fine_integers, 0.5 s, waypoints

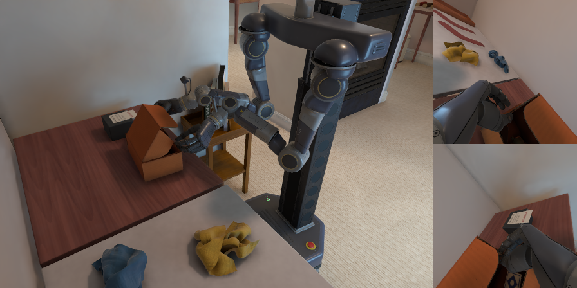R 526 -258 132, 87 38 -32, 36 -93 -10, 1, tips 16 37 124, 21 53 125, 3 52 126, -12 45 121, -28 49 109. L 488 -41 135, 87 -36 -34, -34 -93 11, 13, tips 15 -32 125, 21 -60 126, 5 -61 125, -12 -56 122, -27 -57 109. Base. Camera 786 837 748, -38 -74 -56, -89 46 0
52617,-25840,13245,-23070,-3438,-16227,53,1559,3716,12448,2139,5306,12526,342,5233,12578,-1203,4463,12064,-2782,4891,10894,48753,-4056,13471,23404,-3232,16018,1310,1514,-3229,12456,2129,-6009,12581,465,-6070,12484,-1227,-5564,12150,-2710,-5691,10949,0,0,0

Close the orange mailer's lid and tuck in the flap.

52713,-25739,12970,-23087,-3454,-16112,0,1690,4687,12151,2092,4963,12387,397,4732,12362,-1224,4552,12106,-2788,4885,10893,47723,-2655,15341,24256,-7047,13166,8758,1510,481,12383,2127,-9723,12546,412,-9780,12541,-1233,-9643,12177,-2752,-9555,10677,13,-15,2
